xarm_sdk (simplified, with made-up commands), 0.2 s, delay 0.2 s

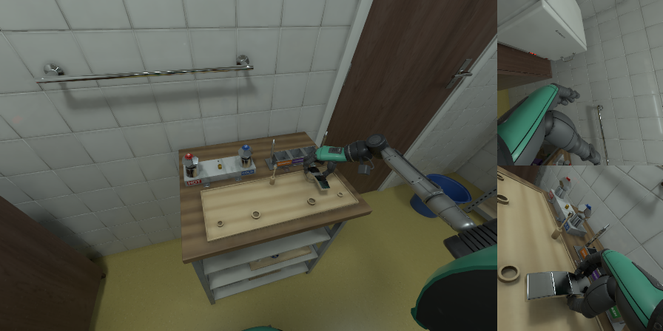R 538 -406 45, 15 16 -98, 67 71 22, 38, tips 16 20 124, 24 72 125, 5 72 125, -10 40 60, -21 40 54. L 246 471 440, 85 -50 17, -53 -75 41, 96, tips 15 12 123, 21 -106 124, 4 -106 125, -13 -107 122, -28 -104 102. Base. Head -16 38. Camera 124 -23 551, 69 -22 -69, -27 -96 3
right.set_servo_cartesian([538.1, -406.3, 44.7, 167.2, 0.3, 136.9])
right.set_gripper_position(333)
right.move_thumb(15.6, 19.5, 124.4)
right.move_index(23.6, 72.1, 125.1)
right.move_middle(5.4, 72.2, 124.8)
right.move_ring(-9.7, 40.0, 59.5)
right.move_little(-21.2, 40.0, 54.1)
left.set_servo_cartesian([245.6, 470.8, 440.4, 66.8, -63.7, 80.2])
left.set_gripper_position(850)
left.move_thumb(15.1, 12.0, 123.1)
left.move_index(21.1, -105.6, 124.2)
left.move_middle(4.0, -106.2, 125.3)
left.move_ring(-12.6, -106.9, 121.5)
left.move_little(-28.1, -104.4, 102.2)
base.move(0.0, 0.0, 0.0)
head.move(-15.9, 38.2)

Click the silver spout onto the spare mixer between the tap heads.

right.set_servo_cartesian([531.2, -408.7, 107.8, 167.2, 0.3, 137.0])
right.set_gripper_position(201)
right.move_thumb(17.6, 50.5, 115.3)
right.move_index(21.8, 55.9, 121.0)
right.move_middle(5.3, 57.1, 119.9)
right.move_ring(-9.8, 40.1, 58.2)
right.move_little(-21.2, 41.0, 52.0)
left.set_servo_cartesian([245.8, 470.8, 440.4, 66.8, -63.7, 80.3])
base.move(-0.1, 0.0, 0.0)
head.move(-15.8, 38.2)
